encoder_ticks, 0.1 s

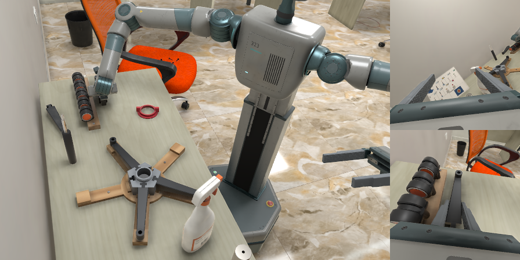R joints 69 75 -105 96 -121 96 156, 353 -708 20, -42 -57 -71, -81 59 1, 37. L joints 28 103 -34 115 17 30 -127, 562 404 466, 68 -73 -7, -69 -60 -41, 128. Torso joints 829. Base. Camera 1264 358 1092, -64 -35 -68, -56 82 9
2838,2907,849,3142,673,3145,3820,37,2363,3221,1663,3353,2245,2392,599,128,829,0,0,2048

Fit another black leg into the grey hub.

2857,2927,857,3183,658,3171,3807,27,2364,3222,1661,3353,2246,2393,598,128,829,0,0,2048
